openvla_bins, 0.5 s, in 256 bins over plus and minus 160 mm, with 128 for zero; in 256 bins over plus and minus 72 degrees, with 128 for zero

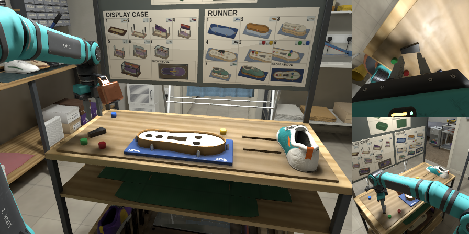R -305 -9 927, 1 93 37, 68 -28 68, 34. Camera 423, -1 -93 -37

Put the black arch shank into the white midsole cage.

128 139 132 128 128 128 172
